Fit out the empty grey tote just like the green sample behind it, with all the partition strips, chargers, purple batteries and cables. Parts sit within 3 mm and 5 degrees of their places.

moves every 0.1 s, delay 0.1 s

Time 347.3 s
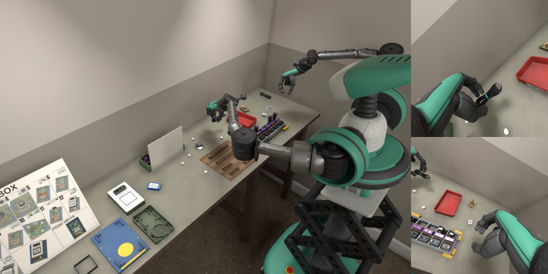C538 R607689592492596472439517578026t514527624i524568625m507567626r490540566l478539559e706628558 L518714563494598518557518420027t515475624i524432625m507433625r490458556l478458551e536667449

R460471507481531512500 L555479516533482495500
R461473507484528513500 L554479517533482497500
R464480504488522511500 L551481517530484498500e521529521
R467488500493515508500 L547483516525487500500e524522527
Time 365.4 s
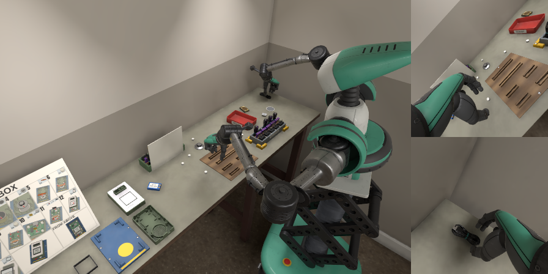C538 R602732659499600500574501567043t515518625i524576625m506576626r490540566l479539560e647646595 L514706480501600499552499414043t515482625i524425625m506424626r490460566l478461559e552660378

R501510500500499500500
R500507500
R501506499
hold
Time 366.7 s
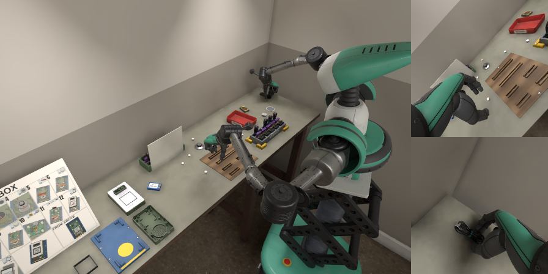C538 R602737659499600500573500568030t515525625i524570625m506570626r490540566l479539560e644647595 L514706480501600499552499414043t515482625i524425625m506424626r490460566l478461559e552661378

Rt501504499i499499500m500498499
Rt501512497i499497499m500496498r500500498l500500498
Rt501520494i499495498m500495497r500500497l500500497
Rt501519495i499492498m500492497l501500497
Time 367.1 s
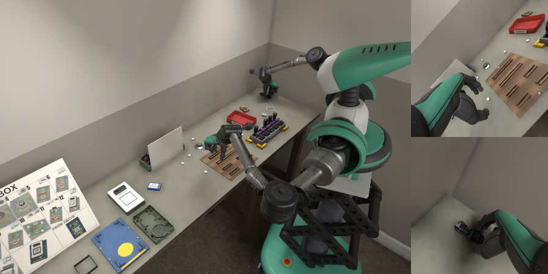C538 R602737659499600500573501568028t515526625i524569626m506569626r490540565l479539559e644647595 L514706480501600499552499414043t515482625i524425625m506424626r490460566l478461559e552661378

R500499500t501518495i499491498m499491497r500500497l501500497
R500495500m499490497r500500497
R500490500l500500498
R501485500r500500497l500500498
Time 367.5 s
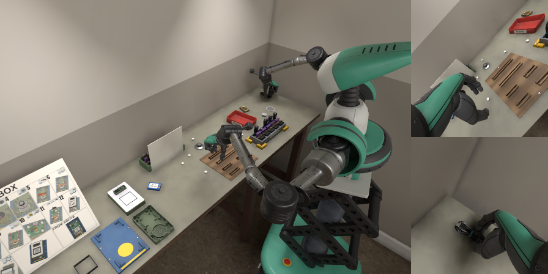C538 R602735659499600500573501568027t515527624i524569625m506569626r490540561l479539555e644647595 L514706480501600499552499414043t515482625i524425625m506424626r490460566l478461559e552661378

R501484499
R500484500r500501497l500501498
R500487500
R500490500
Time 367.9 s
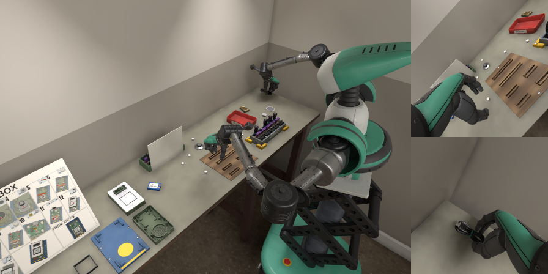C538 R602729659499600500574501568027t515527624i524569625m506569626r490540558l479540553e646644595 L514706480501600499552499414043t515482625i524425625m506424626r490460566l478461559e552661378

R500492500r500501499l500501499
hold
hold
Rr499501499l500501499
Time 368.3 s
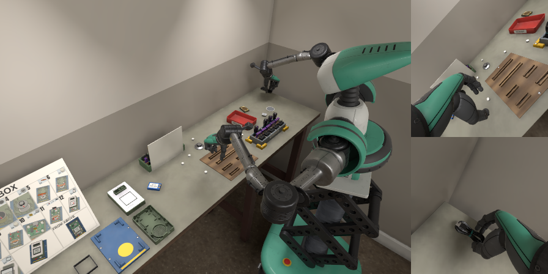C538 R602726659499600500573500568027t515527624i524569625m506569626r490541557l478541552e647643595 L514706480501600499552499414043t515482625i524425625m506424626r490460566l478461559e552661378

R500499500
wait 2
R497489496500499500500 L501492508498495498500t500495500i500505500m500505500
R493480489500497500500 L501485519495490496500
R484480477501492501500t500517496r500501499 L501484530491483492500t500495500m500505500
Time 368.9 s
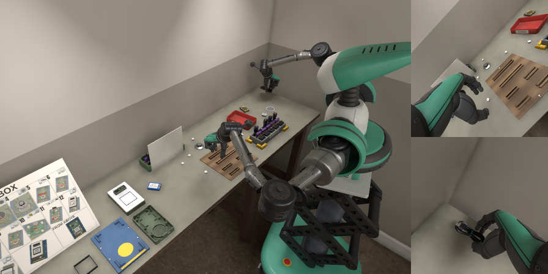C538 R601723657499600501573500569027t515527624i524569625m506569626r490542556l478542551e648642595 L514704482503600497556496417039t515480625i524427625m506426626r490460566l478461559e551661380

R477484465502487502500 L500487537488475488500t500495500i500505500m500505500
R470485456502481502500 L500489539487470485500t500499500i500501500m500501500
R467485451502476503500 L500490538487467482500t500494499i500503500m500503499r500500499l501500499e476489570
R467484449502473504500 L500490535489466480500t500498500m500502500r500499500l501500500e485489564
